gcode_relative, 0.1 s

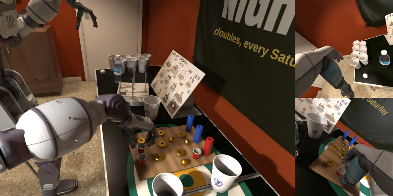R 487 -313 67, 2 0 -100, 100 5 2, 45, tips 21 25 153, 34 91 155, 10 91 155. L 314 581 374, 2 2 -100, -87 -50 -3, 119, tips 21 14 152, 30 -130 154, 6 -130 154. Base. Camera 333 -846 624, 26 81 -52, 96 -28 5

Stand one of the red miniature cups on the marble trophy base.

T1 G91 G1 X-0.5 Y0.1 Z-5.7 A0.0 B0.0 C0.0 S45.4
